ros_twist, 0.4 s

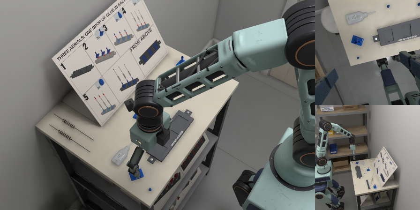R 385 200 149, 0 0 -100, 1 -100 0, 138. Base. Camera 111 557 1084, 32 -45 -83, -82 -57 0

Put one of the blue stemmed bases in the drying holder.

twist: {linear: {x: 0.092, y: 0.067, z: -0.126}, angular: {x: 0.01, y: 0.02, z: 0.39}}
gripper: {position: 0.099}
cmd_vel: {linear: {x: 0.000, y: 0.000}, angular: {z: 0.000}}
